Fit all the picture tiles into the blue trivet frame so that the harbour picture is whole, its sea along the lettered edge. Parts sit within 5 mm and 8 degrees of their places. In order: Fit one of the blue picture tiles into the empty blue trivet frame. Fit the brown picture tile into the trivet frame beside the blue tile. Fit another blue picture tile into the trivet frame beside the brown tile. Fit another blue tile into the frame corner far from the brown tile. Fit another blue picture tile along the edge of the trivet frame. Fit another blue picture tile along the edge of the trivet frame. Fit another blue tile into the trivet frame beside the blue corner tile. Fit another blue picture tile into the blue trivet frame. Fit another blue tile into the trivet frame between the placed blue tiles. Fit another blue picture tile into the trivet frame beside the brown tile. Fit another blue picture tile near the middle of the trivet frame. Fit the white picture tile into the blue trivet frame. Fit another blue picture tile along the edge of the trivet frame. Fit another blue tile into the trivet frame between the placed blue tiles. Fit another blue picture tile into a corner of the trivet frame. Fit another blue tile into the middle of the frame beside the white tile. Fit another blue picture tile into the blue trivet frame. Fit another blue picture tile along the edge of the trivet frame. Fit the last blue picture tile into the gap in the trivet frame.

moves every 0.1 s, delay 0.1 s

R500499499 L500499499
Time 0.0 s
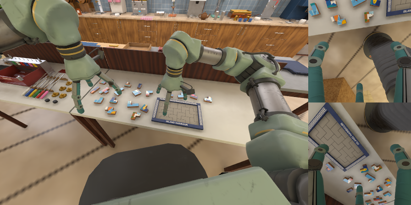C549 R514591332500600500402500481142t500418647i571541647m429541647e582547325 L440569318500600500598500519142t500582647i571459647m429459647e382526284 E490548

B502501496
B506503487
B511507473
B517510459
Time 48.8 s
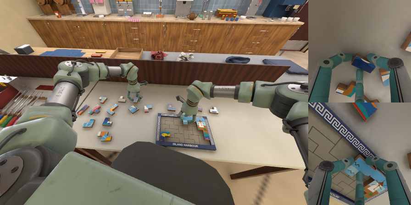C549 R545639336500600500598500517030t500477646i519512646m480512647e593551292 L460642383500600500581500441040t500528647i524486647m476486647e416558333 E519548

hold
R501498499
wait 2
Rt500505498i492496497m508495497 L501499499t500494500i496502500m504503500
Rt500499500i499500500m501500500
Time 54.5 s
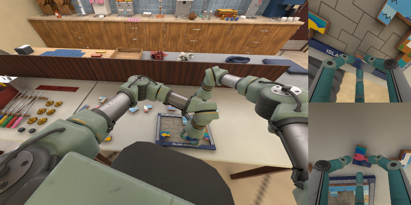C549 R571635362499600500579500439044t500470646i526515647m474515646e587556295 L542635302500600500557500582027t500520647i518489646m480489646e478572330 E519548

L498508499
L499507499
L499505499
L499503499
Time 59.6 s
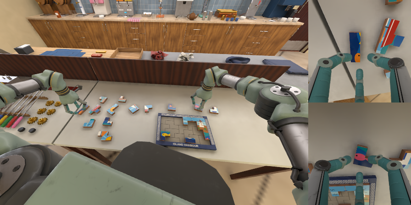C549 R572635362500600500579500439044t500470646i526515647m474515646e588557295 L370635351501600500598500517041t500529646i524486646m475486647e363554283 E519548

L496500500
hold
hold
hold
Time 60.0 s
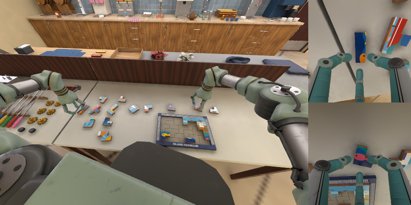C549 R572635362500600500579500439044t500470646i526515647m474515646e588557295 L367636352500600500599500517041t500529646i524486646m475486647e363555284 E519548

hold
L503498499
hold
L503498498
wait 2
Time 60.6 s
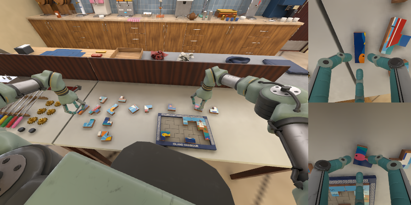C549 R572635362500600500579500439044t500470646i526515647m474515646e588557295 L368636352500600500599500517041t500529646i524486646m475486647e363555284 E519548

hold
L500502499
L500506498
L500510498
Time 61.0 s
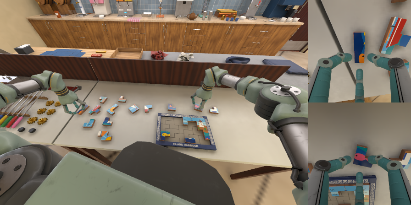C549 R572635362500600500579500439044t500470646i526515647m474515646e588557295 L368637352500600500599500517041t500529646i524486646m475486647e363555284 E519548

L500510499
L501509499
L501508499
L501505498
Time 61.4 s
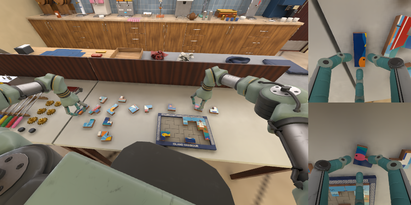C549 R572635362500600500579500439044t500470646i526515647m474515646e588557295 L368641351500600500599500517041t500529646i524486646m475486647e363555286 E519548

hold
L500500498
hold
hold
